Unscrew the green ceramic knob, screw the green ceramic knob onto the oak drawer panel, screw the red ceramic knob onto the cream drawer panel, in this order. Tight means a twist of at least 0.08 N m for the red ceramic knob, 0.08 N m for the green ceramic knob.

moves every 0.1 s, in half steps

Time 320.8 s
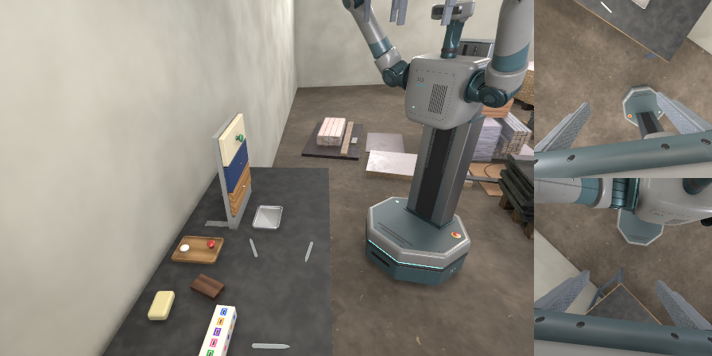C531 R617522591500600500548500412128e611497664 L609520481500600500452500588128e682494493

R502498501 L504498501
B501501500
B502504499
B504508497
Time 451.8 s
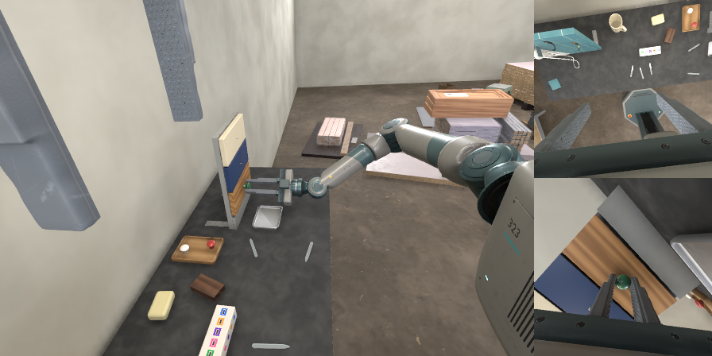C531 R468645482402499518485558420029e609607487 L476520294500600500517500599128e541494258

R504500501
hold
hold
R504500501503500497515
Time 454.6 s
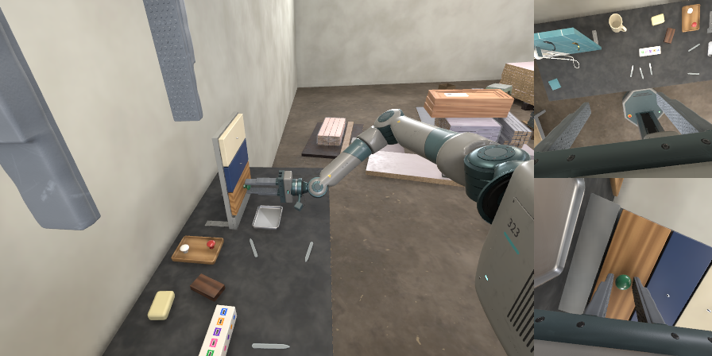C531 R468645482402500518495405470037e604598487 L476520294500600500517500599128e541494258

R501496498549500491500
hold
R503496499504500499494
hold
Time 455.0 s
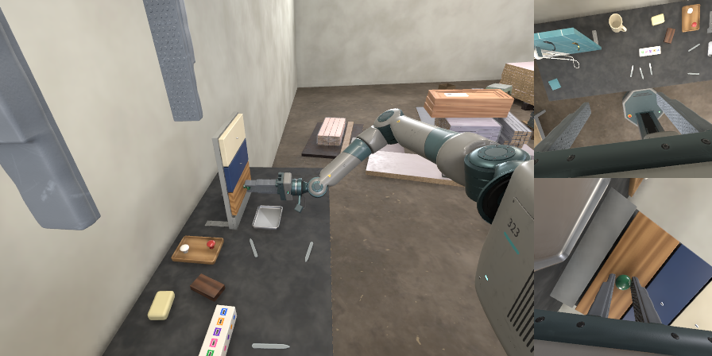C531 R468645482402500518492410457031e604598487 L476520294500600500517500599128e541494258

R503498499500500500494
Re492496499
R501498498493500502500
R501498498455500509500
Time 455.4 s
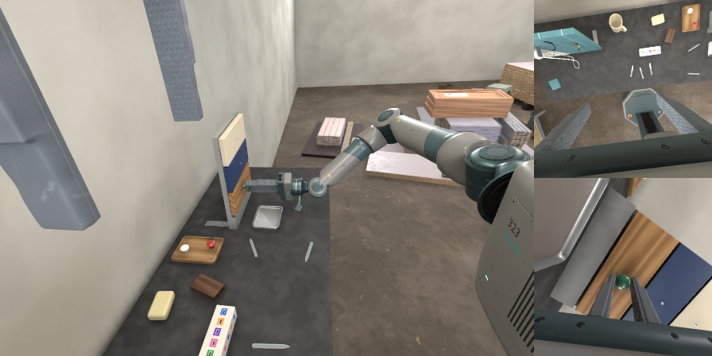C531 R468645482402500518493409460029e603598487 L476520294500600500517500599128e541494258

R501498498411500515494
R501498498379500522500
R501498498366500524500
R501498498362500525500e498504499
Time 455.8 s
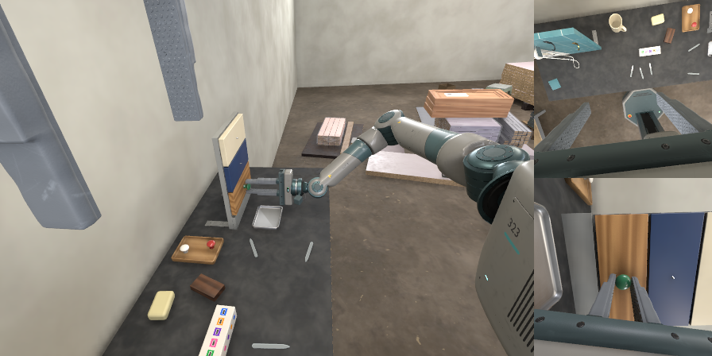C531 R468645482402500518505404527029e604599487 L476520294500600500517500599128e541494258

R501498498362500525500
R501496498362500525500
R501496498362500525500
R501496498362500525500
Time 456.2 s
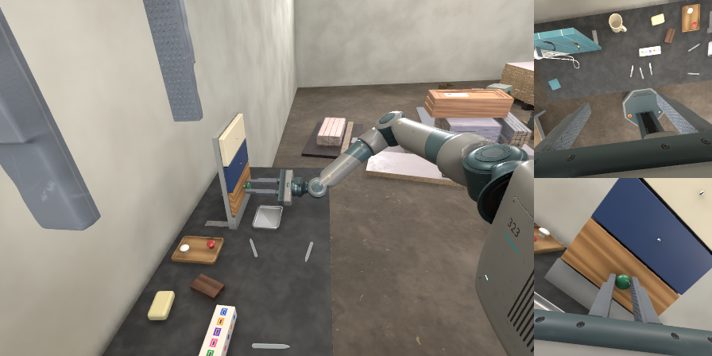C531 R468645482402500518516455588029e605600487 L476520294500600500517500599128e541494258

R503496499362500525500
R503496499361500527500
R502496501361500527500e504508499
R502496501361500527500
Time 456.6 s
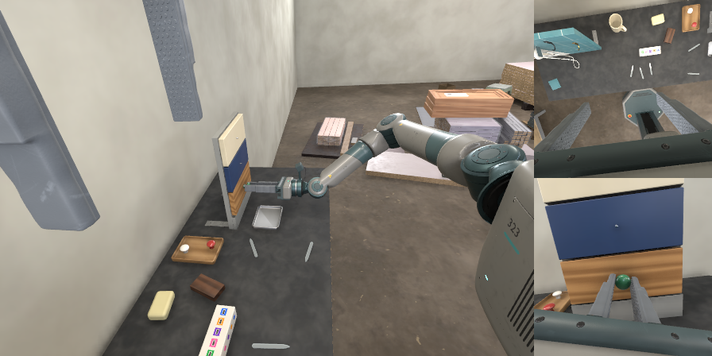C531 R468645482402500518517536592029e606602487 L476520294500600500517500599128e541494258

R502496501361500527500
R502496501361500527500
R502496501362500525500e503510499
R502496501362500525500
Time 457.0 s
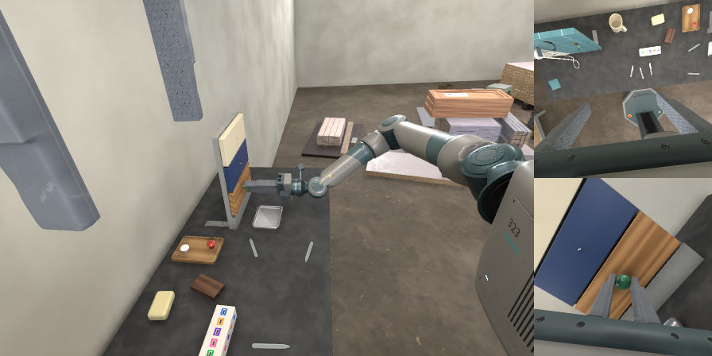C531 R468645482401500517506593535029e607604487 L476520294500600500517500599128e541494258

R501496503362502525500
R501498503362502525500e496506499
R501498503362502525500
R501498503362502525500
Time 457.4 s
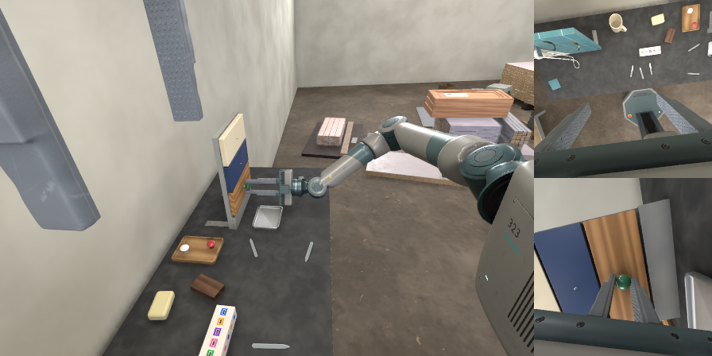C531 R468645482401500517492589456029e608605487 L476520294500600500517500599128e541494258

R501498503369500523500
R501500503407500516500
hold
hold
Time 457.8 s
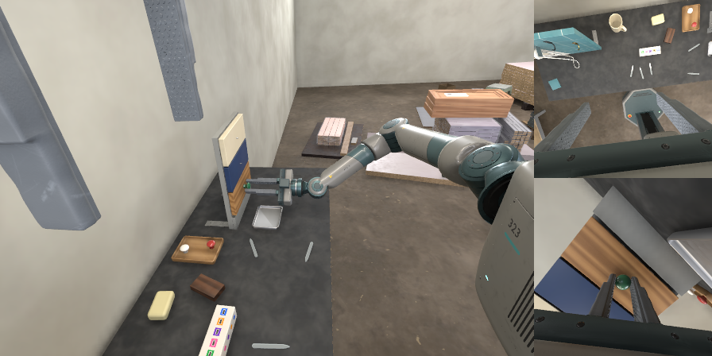C531 R468645482402499517485556418029e608607487 L476520294500600500517500599128e541494258

hold
hold
hold
R502500501503500497514
R502500501514500496508
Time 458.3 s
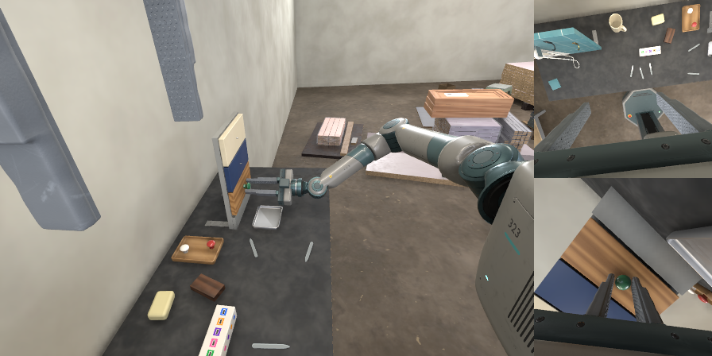C531 R468645482402500518485556418042e608607487 L476520294500600500517500599128e541494258

R502500501552500489500
R501498496594500482500
R503496497622500478500
R501496496634500476500e491488501
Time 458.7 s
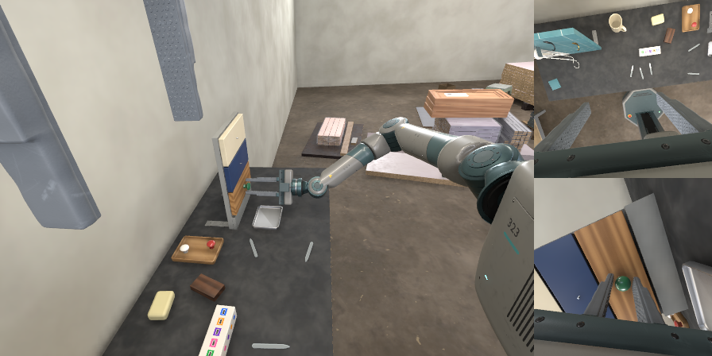C531 R468645482402500517493590458037e608606487 L476520294500600500517500599128e541494258

R501496498636500475500
R501496498638500475500
R503498499638500475500
R503498499638500475500
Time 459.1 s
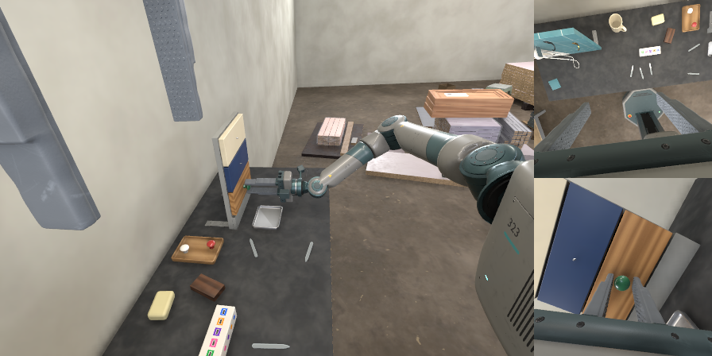C531 R468645483402500517507593537037e607604487 L476520294500600500517500599128e541494258

R501496498638500475500e489490501
R501496496638500475500
R501496496638500475500
R501496496638500475500
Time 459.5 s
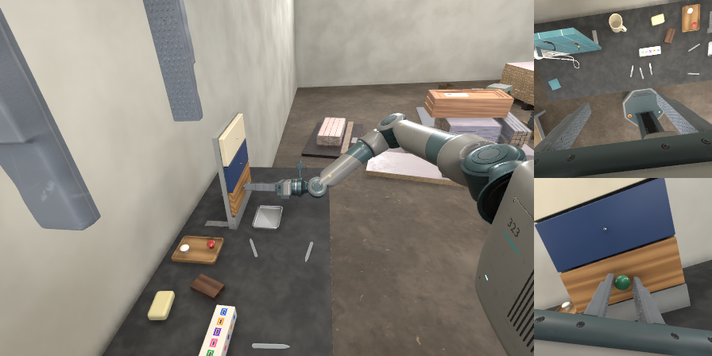C531 R468645482402500518517535592037e606602487 L476520294500600500517500599128e541494258

R501496498636500475500
R501496498636500475500e489488501
R503498499636500475500
R503496499638500475500
